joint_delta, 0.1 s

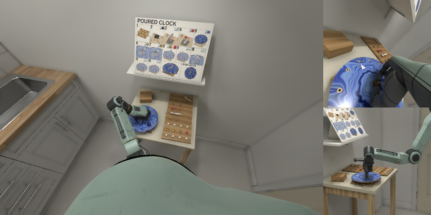R joints -11 23 83 -42 -112 90, 615 -38 43, 0 -5 -100, -6 -100 5, 13, tips 22 33 129, 24 76 131, 8 54 78, -14 51 69. Torso joints 710. Base. Head -17 53. Camera 101 -22 822, 58 -18 -80, -30 -96 0

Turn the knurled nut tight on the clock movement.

R500475541499533436498t500502500i499501500m500498509r501497508 B500500500 E500500
